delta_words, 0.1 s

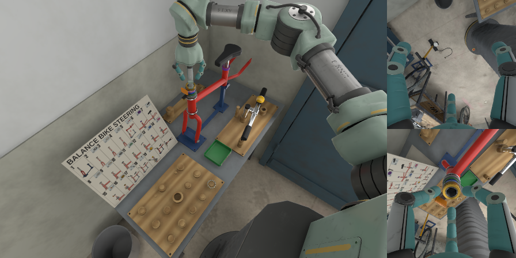R -28 500 565, 0 100 0, 90 0 -45, 45, tips 0 -31 147, 26 15 146, -26 15 146. L -305 303 -157, 0 100 0, 57 0 82, 142, tips 0 82 147, 71 -41 147, -71 -41 147. Base. Camera 897, -3 82 57, 100 3 0

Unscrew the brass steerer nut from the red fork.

R down 2 open 1t500500499i500500500m500500500 L right 0 B500500500
